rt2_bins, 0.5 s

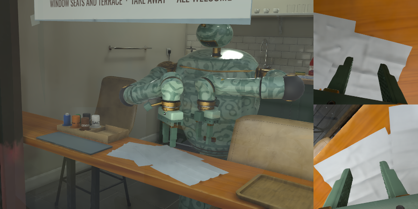R 562 -56 113, -1 -1 -100, -67 -74 1, 46. L 444 41 106, 0 -1 -100, 46 89 -1, 42. Base. Camera 1668 348 474, -91 -38 -19, -39 92 4

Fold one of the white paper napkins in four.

0 144 147 122 129 127 177 158 128 128 128 128 128 128 158 128 128 128
